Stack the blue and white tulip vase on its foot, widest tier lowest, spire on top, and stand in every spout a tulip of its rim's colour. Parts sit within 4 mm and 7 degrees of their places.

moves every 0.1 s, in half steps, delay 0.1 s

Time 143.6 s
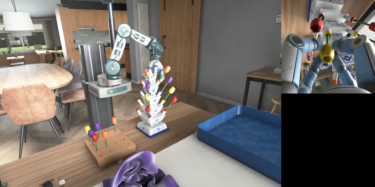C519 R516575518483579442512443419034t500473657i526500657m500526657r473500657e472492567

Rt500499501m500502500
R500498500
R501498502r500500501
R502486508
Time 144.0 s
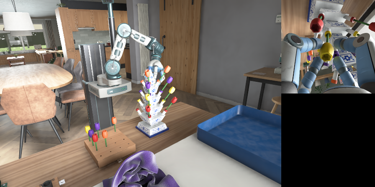C519 R516575518483579442512443419037t500472658i528500657m500528657r472500657e472492567

R504468520
R488456529503496501500
R458454531509488504500
R422464519514480509500
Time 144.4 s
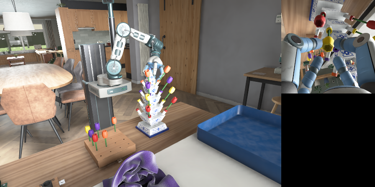C519 R513567523484581443516445418037t500472658i528500657m500528657r472500658e465489568

R396478505517472511500
R386494490518470513500
R382504478518468513500
R385510470520468512500
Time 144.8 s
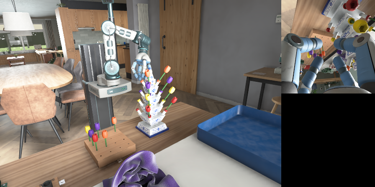C519 R491565522489586450537457418037t500472658i528500657m500528657r472500658e438487561

R389514461520468512500
R393520452519468510500e379510494
R400524444518468509500
R406528437517466507500
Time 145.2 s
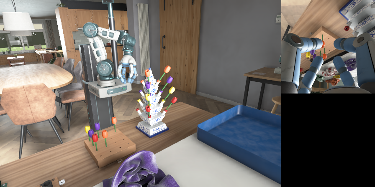C519 R469569513493591460559471424037t500472658i528500657m500528657r472500658e413489560

R415530429517466507500
R424532420516464505500
R433534411515464503500
R443536404513464502500
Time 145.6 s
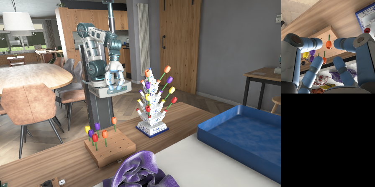C519 R453576497498595470577482439037t500472658i528500657m500528657r472500658e408487565

R451538399512464501500
R457538396512464501500
R459538395512466501500
R459540397512466501500
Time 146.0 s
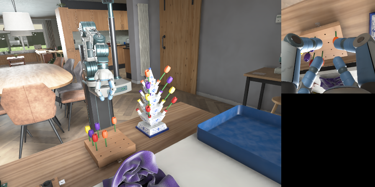C519 R443584477504598480590488459037t500472658i528500657m500528657r472500658e414488549

R459542397512466501500
R464550406509468500500
R472562422507474501500
R485572447505484502500
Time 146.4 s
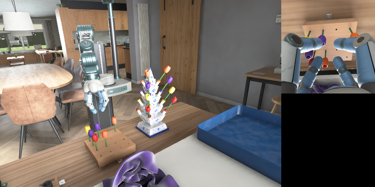C519 R435594458507599489597491479037t500472658i528500657m500528657r472500658e415496528

R499578471501492502500
R506576490t500505500i496500501m500495500r506500500
R507566496
R506546499t500505500i496500500m500495500r506500500
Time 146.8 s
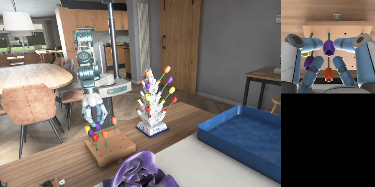C519 R435608455507599490598491483033t500474658i527500657m500526657r474500658e416502520

Rt500505500i494500500m500495500r506500500
Rt500505500i494500500m500495500r506500500
R501500502500500500500t500506500i495500500m500495500r506500500
Rt500504498i494500497m500494497r507500497
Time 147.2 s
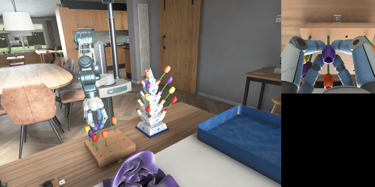C519 R435612455507599490598492482023t500480658i522500659m500522658r480500659e417504517

R500500500t500510494i484500491m500484491r517500490
R500494500t500516490i475500485m500475485r526500484
R502484499t500517490i473500484m500474484r527500483
R502470499i474500485
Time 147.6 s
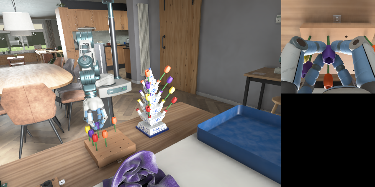C519 R435611455507599490598492482020t500481657i521500657m500520657r482500657e417503518

R500454500m500475485
R502430504t500516492
R506412511e487472543
R518422543498496501500
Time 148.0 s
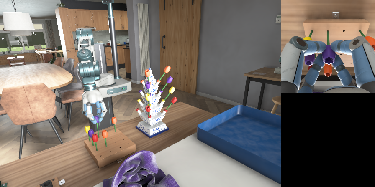C519 R436597455507599490598492482020t500481657i521500657m500520657r482500657e416499524

R529444577498494501500
R541460600498492501500
R544466606498492501500
R542470606498494501500
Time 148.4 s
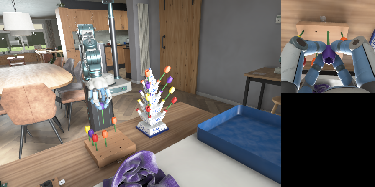C519 R443587473507599487599492488020t500481657i521500657m500520657r482500657e414490541

R542470606498494501500
R548470604498492501500
R553468601496492502500
R560466597495492503500
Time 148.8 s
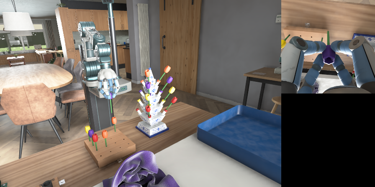C519 R453581495506599485599492492020t500481657i521500657m500520657r482500657e410487558

R570462590495492503500
R579460581493492504500
R587460572489492506500
R593458562487494505500
